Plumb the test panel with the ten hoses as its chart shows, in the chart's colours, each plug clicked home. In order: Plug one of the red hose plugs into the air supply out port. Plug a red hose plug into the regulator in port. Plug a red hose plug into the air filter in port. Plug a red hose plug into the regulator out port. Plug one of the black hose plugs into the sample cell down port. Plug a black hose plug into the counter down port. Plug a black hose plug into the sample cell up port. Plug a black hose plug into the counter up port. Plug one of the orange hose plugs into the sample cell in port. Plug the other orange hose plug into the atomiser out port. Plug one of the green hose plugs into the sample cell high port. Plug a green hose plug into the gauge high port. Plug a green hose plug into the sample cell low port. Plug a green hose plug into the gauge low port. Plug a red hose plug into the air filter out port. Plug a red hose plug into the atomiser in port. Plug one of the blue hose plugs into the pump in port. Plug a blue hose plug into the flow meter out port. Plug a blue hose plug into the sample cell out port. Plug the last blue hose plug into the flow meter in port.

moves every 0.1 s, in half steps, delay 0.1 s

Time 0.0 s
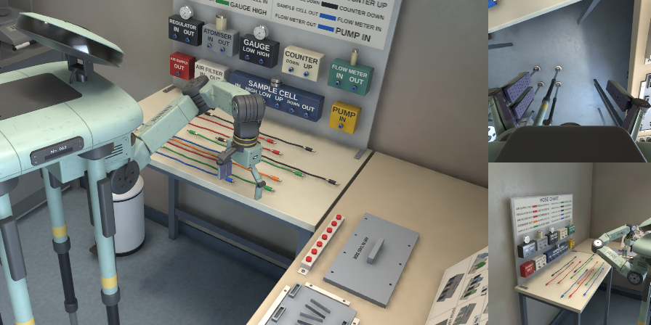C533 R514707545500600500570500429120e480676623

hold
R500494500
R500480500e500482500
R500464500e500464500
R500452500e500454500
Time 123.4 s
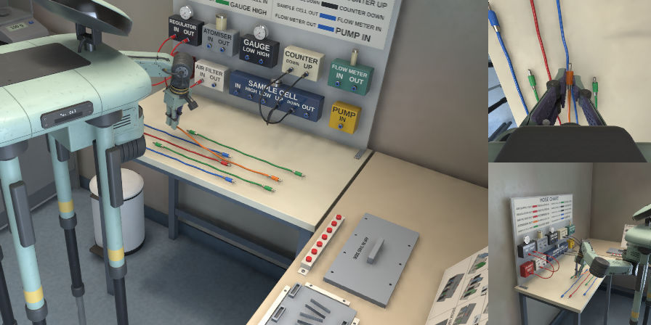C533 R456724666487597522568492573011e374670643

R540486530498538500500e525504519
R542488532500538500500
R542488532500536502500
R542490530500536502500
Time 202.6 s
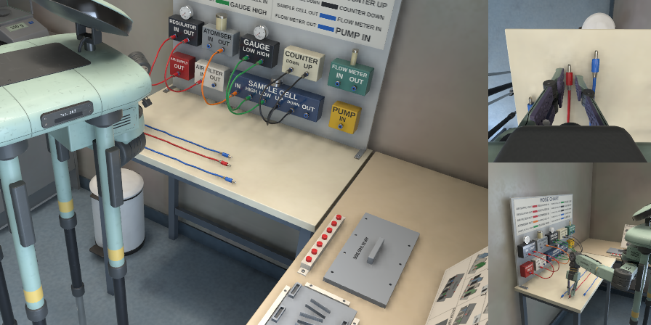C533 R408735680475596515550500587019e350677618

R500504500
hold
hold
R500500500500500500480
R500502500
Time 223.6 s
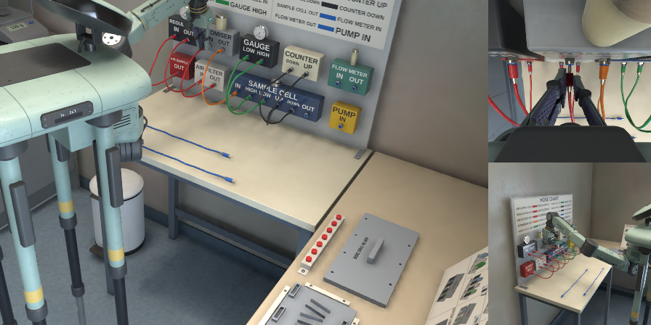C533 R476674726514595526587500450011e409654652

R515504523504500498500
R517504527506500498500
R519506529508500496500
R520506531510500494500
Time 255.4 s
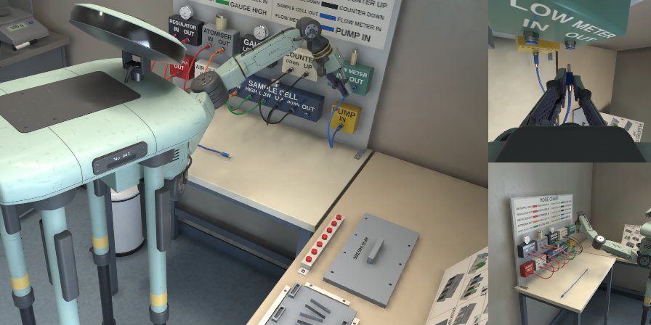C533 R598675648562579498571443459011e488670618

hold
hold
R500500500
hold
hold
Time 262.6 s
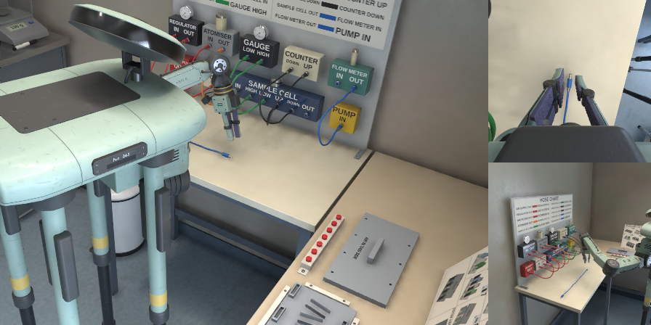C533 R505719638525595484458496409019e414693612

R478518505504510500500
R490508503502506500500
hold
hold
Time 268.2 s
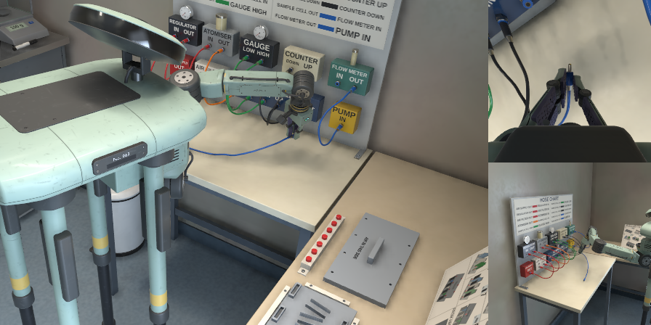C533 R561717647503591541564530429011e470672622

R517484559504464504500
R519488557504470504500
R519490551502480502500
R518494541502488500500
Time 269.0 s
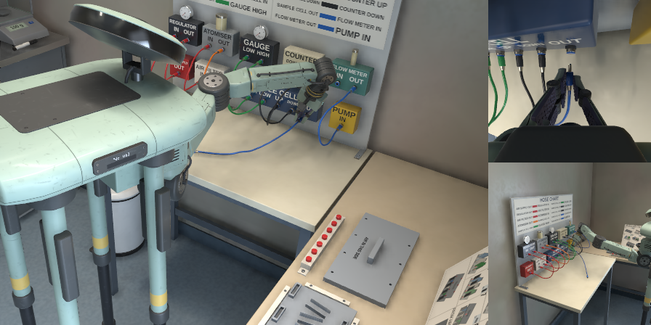C533 R568713667486590541582534453011e491671618

hold
hold
R500500500
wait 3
R502500502500498502500
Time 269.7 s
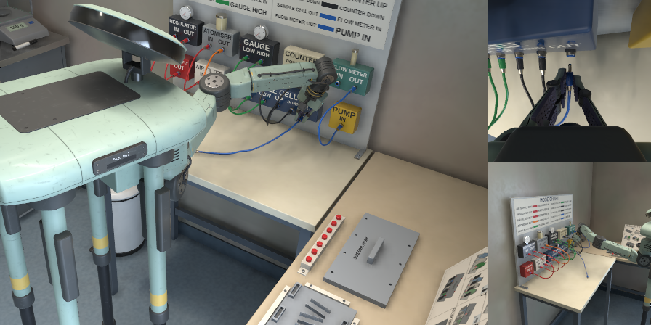C533 R569713668487590542582534453011e491671618

R506500506
R508502508
R508502510498500500500
R507500512
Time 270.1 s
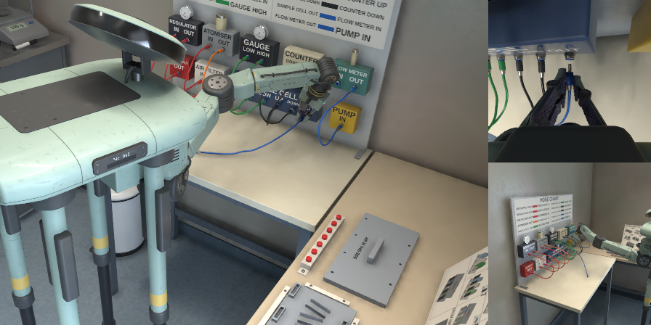C533 R570713670485590541582534454011e494672617

R507498512
R509498514502500500500
R509500518e518498493
R511502523504500498500e514496493
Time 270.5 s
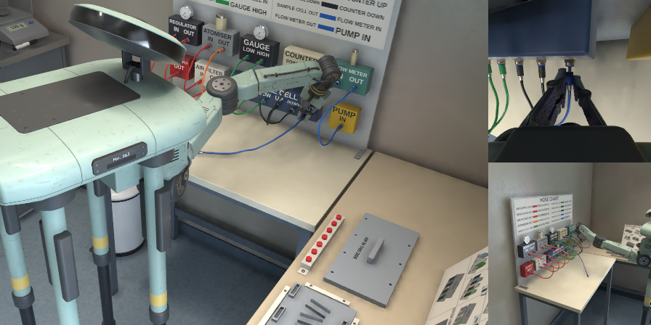C533 R571713672485590540582534454011e497672616

R511502527506500496500
R514504529508500496500
R512504529508502496500
R511504527
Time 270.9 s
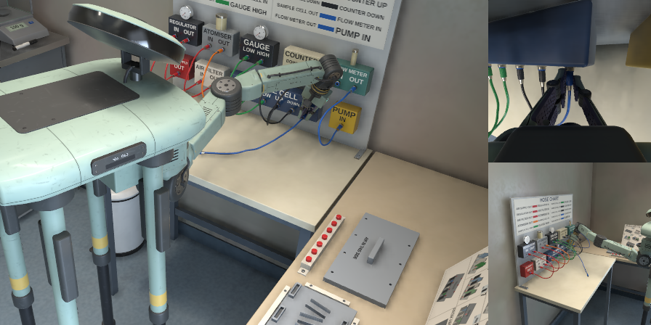C533 R572713673484590540582535454011e501672614

hold
R511504527
hold
hold
R509502520
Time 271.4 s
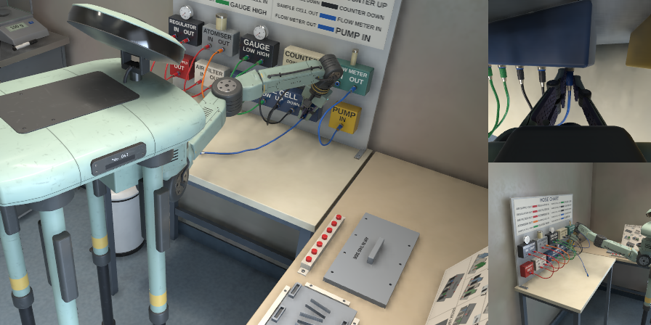C533 R572713673484591539582534454011e501672614

R505502512508502496500
R502500504504502498500
R498500496502500500500
R498500496
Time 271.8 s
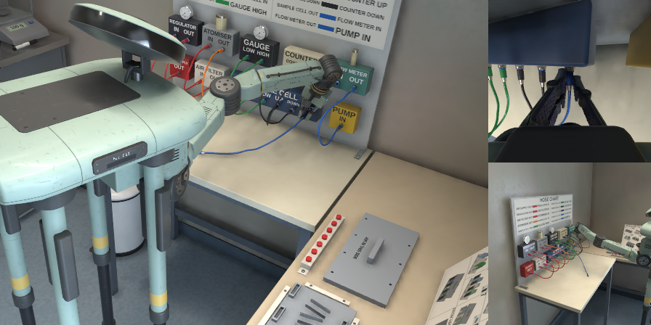C533 R572713673485590541582534454011e499672615

R498500496500500500500
hold
hold
R498500498498500500510
R500500500498500500508
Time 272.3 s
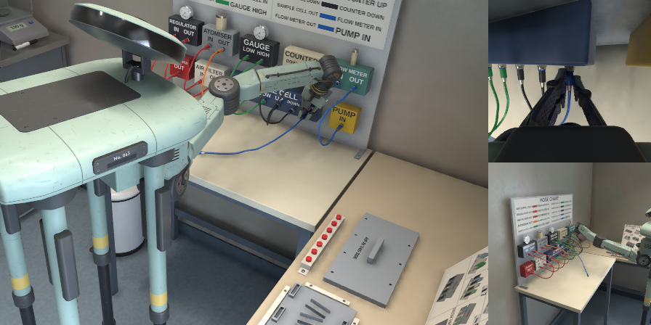C533 R572713673485590541582535454011e498672615

hold
hold
hold
hold
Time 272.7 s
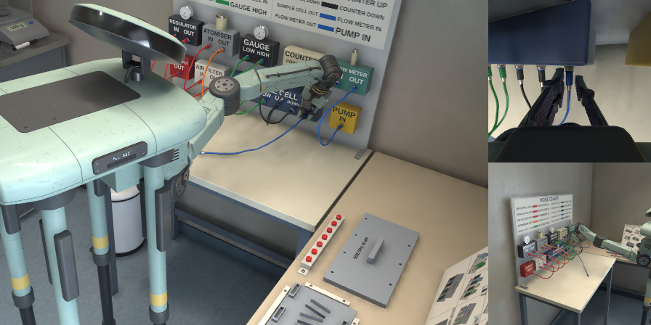C533 R572713673485590541582534454019e499672615

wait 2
R500496496
R500490492
R497482484500498500500
R495480476500496498500
R488480467498490496500
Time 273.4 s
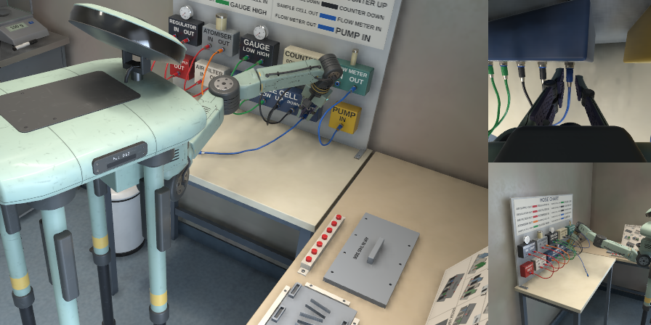C533 R572711671485590541582534454019e498671615

R482484455496482494500
R477490447496474492500e466486506
R471496441495470488500e460486510
R467498438495466488500
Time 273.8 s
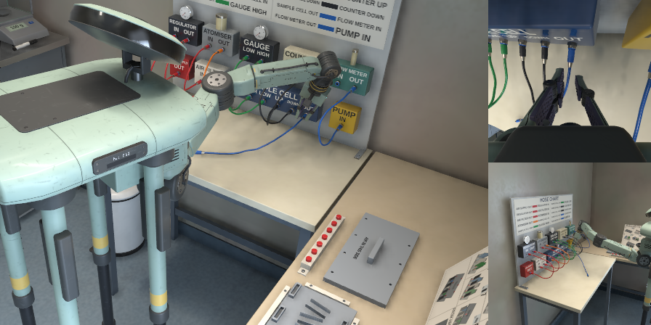C533 R569707662484592537589529465020e492668616

R465500438495466488500
R467500440495466486500
R467500440497464486500
R465502442497464488500e458496508
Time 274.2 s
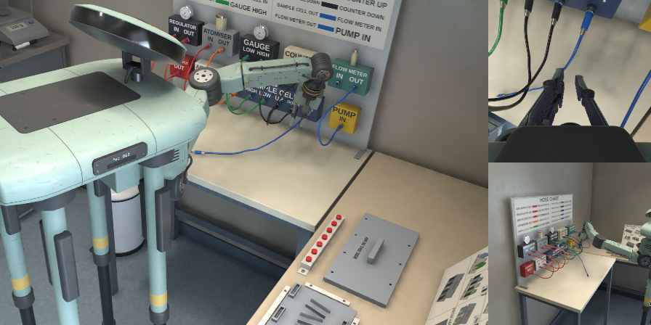C533 R562707649486594531597519487019e482668619

R461504446497466488500e454480502
R454506454499464488500e448468497
R448510465499462490500e446480499
R443512479500464492500
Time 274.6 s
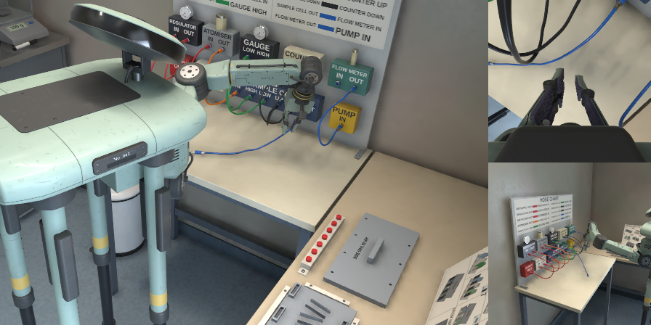C533 R553708637487595528599510513020e472664620

R437516485500464494500
R433518487500462494500
R435516487500464494500
R437516489502464494500e440500495
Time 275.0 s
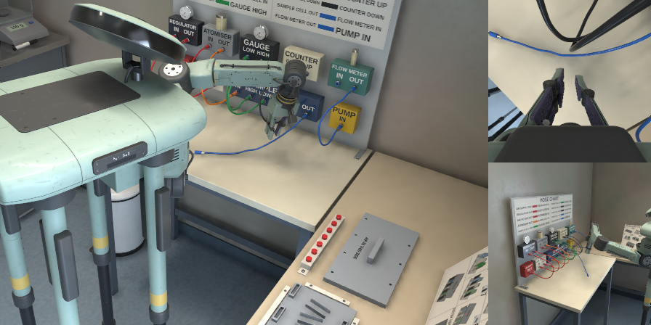C533 R539711633485596525592504540019e459664620

R437516489502464494500e439496491
R435516487504464494500
R435516487504464494500
R437516491502464496500
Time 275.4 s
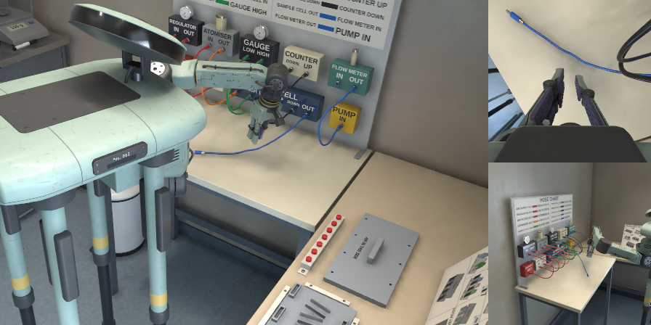C533 R525714630484596523578498563019e445664619

R438514497502464496500
R438514505502464498500
R440512511502464498500
R441512515502464498500e453500480
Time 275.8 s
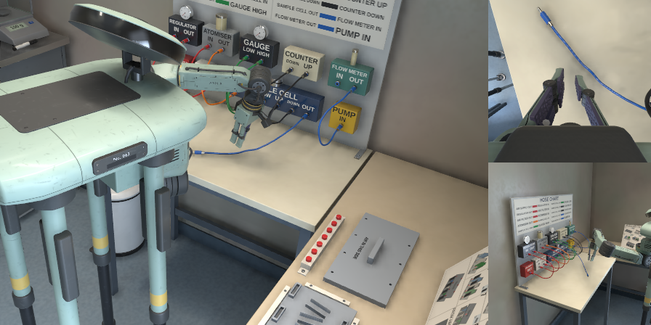C533 R512717630481596520557494582019e433666616

R443512517500464498500e455500480
R443512517500464498500e455502480
R441514519502464498500
R441514519502464498500
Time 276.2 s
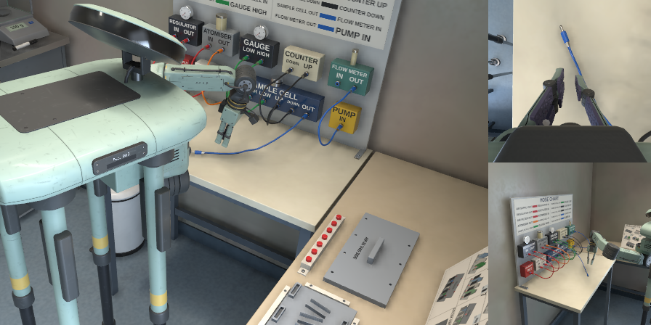C533 R497720634478596515529492595019e420667610

R443512517502464498500
R447510517502468498500
R457508514502474500500
R468506510502480500500
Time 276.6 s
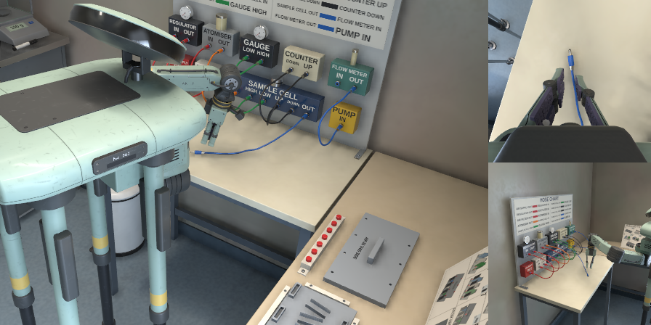C533 R486723637477597511507490599019e413668607

R482504505500488500500
R492502502500494500500
hold
hold
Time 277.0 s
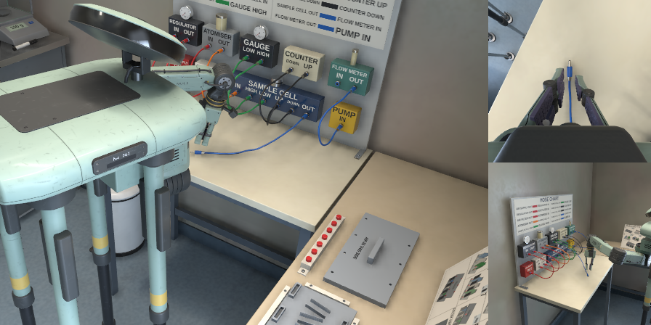C533 R482724638476597509496490599020e410669605

R500500500
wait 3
R498512502
R496524504e494506498
R494536504e494508498
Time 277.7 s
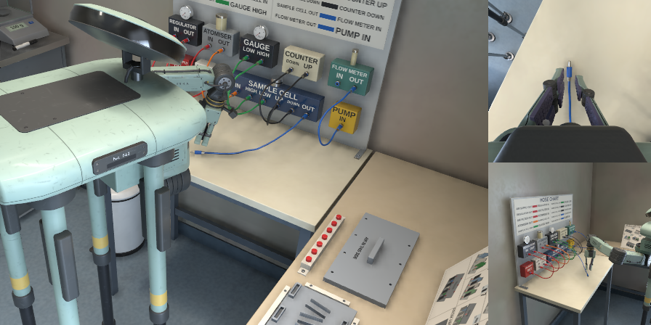C533 R481725638476597509496490599020e410670605

R494540504e496516502
R496538502
R498530500
R500518500
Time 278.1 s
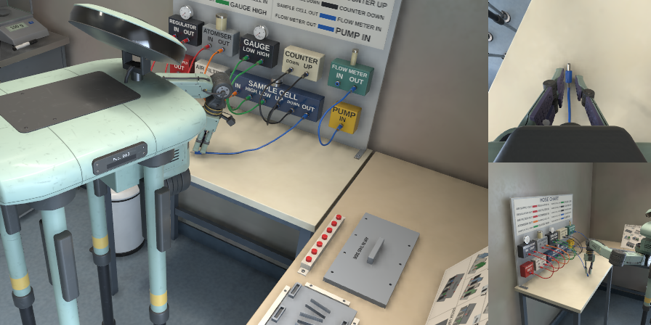C533 R480733639476597509496490599019e409673605

R500512500500500500480
hold
R500504502
hold
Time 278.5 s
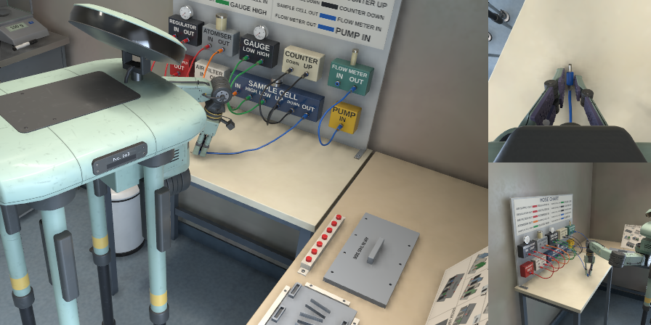C533 R480736639476597509496490599013e409674605

hold
R500496502
R500486502
R502470498502504500500
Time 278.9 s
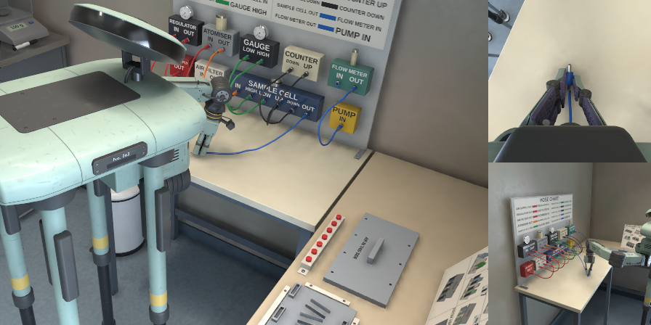C533 R480736639476597509496490599012e409674606

R508458496502506500500
R518454495502512500500
R528452493504522500500e512474499
R537456488506528498500e516474501
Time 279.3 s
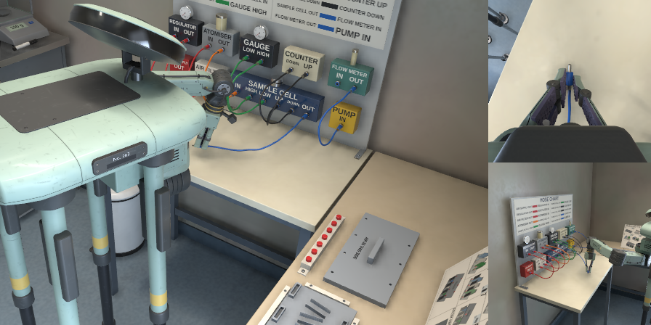C533 R482727639477597512501488599011e410671605

R549462487508534498500
R559466487508536498500
R563470487506536498500
R565470485506536498500
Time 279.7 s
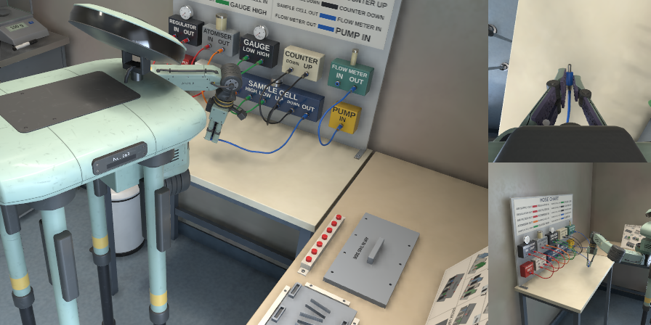C533 R492719636482596522525483595011e415666607

R567470485506536496500
R569470484506536496500e535488514
R569470486506536496500e537488514
R567470487506536496500e535492514
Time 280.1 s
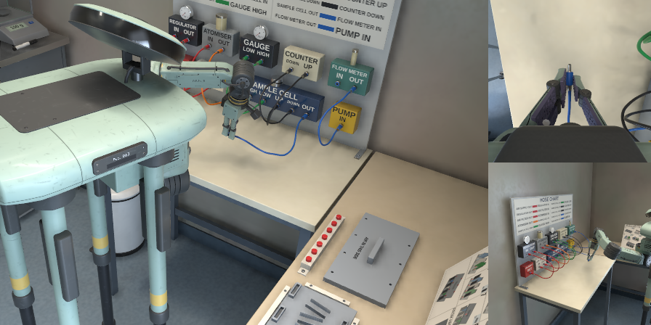C533 R507712633491595530550478584011e423664611

R569468484506536494500e535496514
R569470484506536494500e535498514
R569470484506538494500e533498512
R569470484504536494500
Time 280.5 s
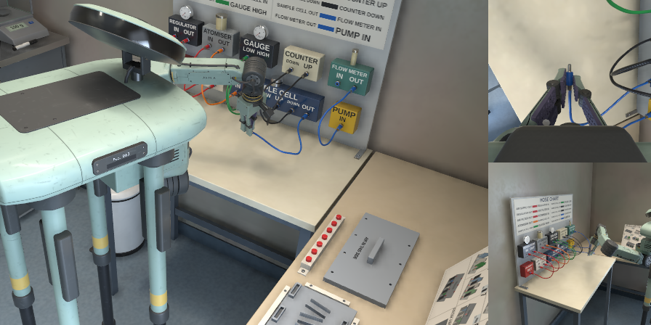C533 R522705630503594535570473567011e431663614

R567470487504536494500
R568470489504536492500
R566470495504536492500
R562470505504536494500
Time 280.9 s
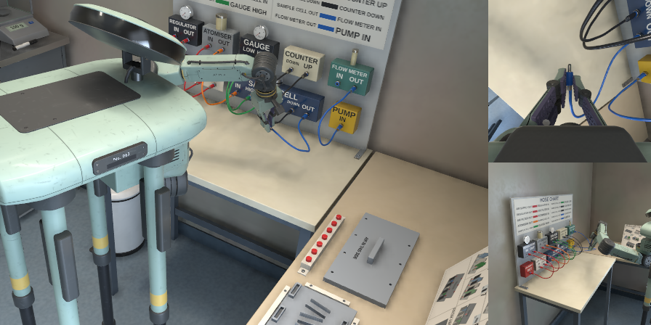C533 R537699627517592535584468544011e440663617

R561470517504536492500e529510511
R560470529502536492500e527512511
R556470535502536492500e529516511
R558470537502538492500e533522512
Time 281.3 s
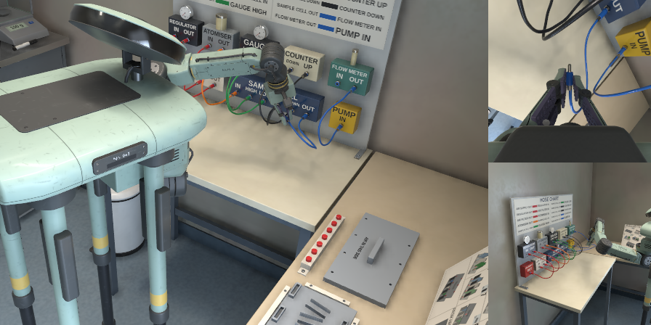C533 R551692630531590530591463519011e447665619

R556470537502536492500e535518510
R556470537502536492500
R558468539502536492500
R558470539502536492500
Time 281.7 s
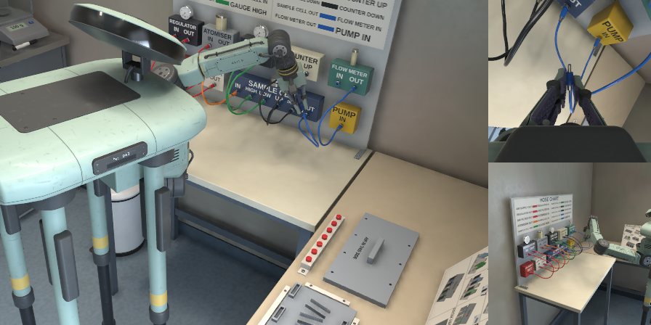C533 R563685638542588520591458494011e455669622

R556470537500536492500
R556470537500536492500
R554470537500534492500e568494493
R548476538500528494500e565486487
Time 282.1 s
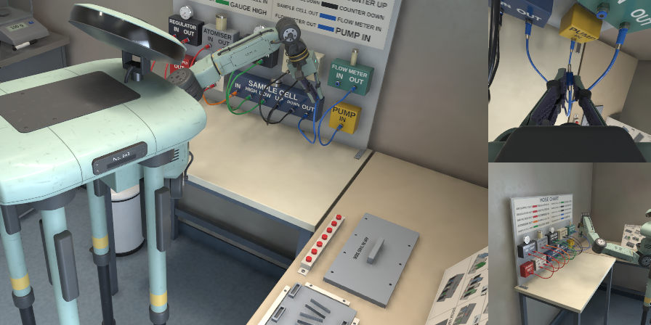C533 R575679647550586506583453470011e469671622

R542482536500520494500
R532490532500512496500
R523494529
R513498521
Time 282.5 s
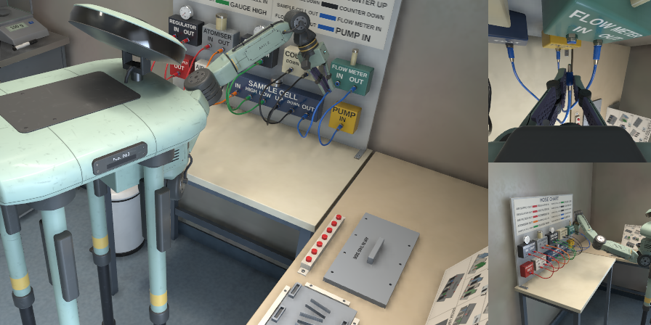C533 R585675655554584496575450457011e486668618

R507498514502500500500
hold
R500500502
hold
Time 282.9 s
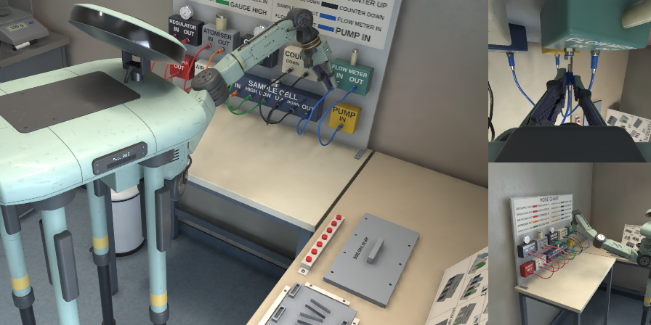C533 R587674658554584496575450457011e488668618

hold
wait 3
R502500502
R504500506
R506500510500502500500
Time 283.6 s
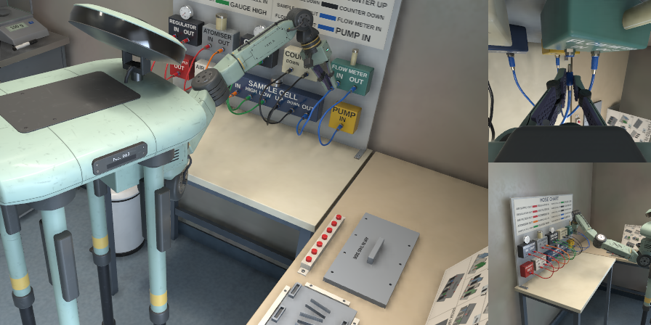C533 R587674658554584496575450457011e488668617

R507500512
R507500512
R509500512
R511500513502500498500
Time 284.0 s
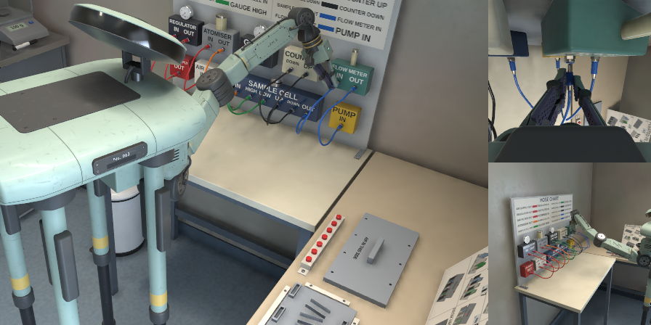C533 R588674661554584496575450456011e491667616

R509500518
R513502523504500498500
R516504529506498496500
R516504531
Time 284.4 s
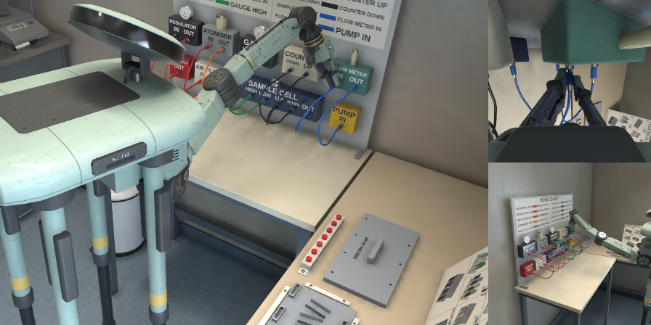C533 R589674663553584495574450455011e497665613

R518506533508496494500
hold
hold
R511506521
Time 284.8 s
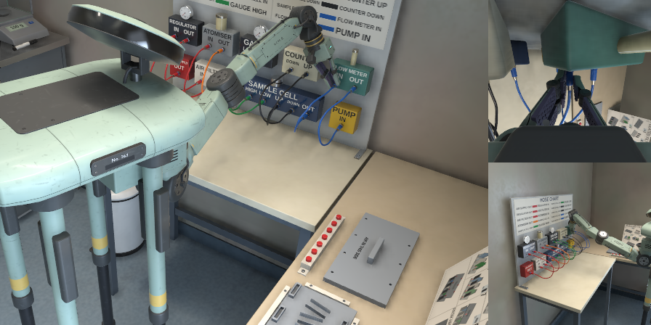C533 R590674664554584495574450454011e500664611

R509504518506496496500
R506504510504496498500
R502502504502496498500
R500502500500496498500
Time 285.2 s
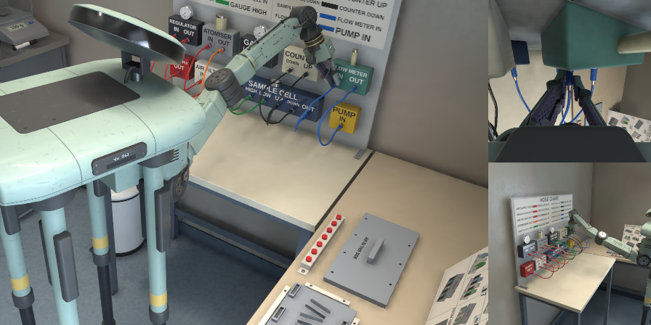C533 R590674663554584496574450455011e497665613

R498500496498498500500
R498500496
hold
hold
R498500498500500500510
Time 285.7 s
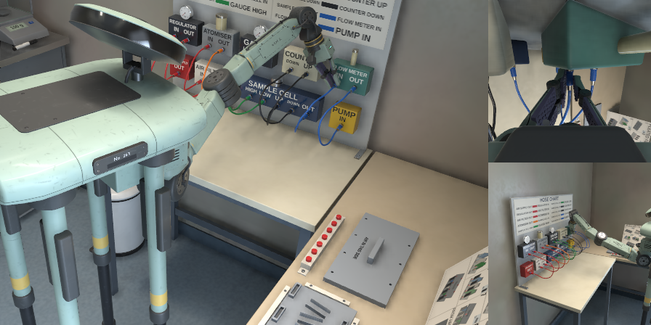C533 R590674663554584496574450456011e496666614

R500500498500500500508
R500500500
hold
hold
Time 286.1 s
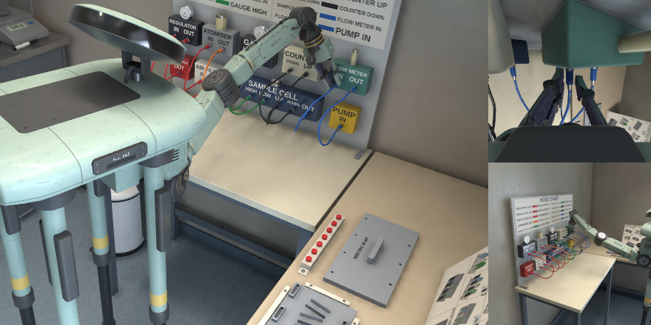C533 R590674663554584496574450456020e496666614

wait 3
R496496498
R492490496
R484484491500500502500
R475480481502500502500e463492512
